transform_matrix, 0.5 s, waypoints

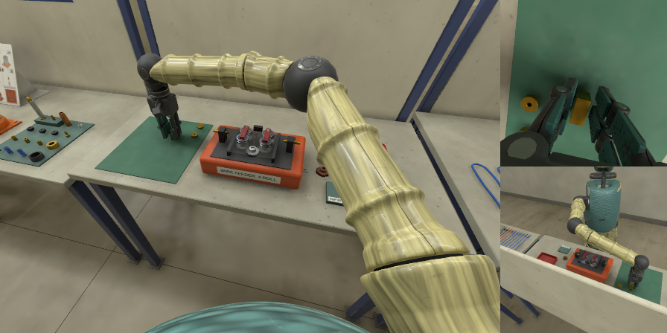R 855 193 41, 0 0 -100, 36 93 0, 28. Base. Head -7 44. Camera 132 -11 531, 71 -9 -70, -13 -99 0
matrix: -0.933 0.359 0.000 0.855 0.359 0.933 -0.003 0.193 -0.001 -0.002 -1.000 0.041; gripper: 0.028
base: 0.000 0.000 0.000
head: -0.129 0.770

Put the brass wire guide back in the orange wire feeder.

matrix: -0.933 0.359 0.001 0.855 0.359 0.933 -0.002 0.192 -0.002 -0.001 -1.000 0.056; gripper: 0.012
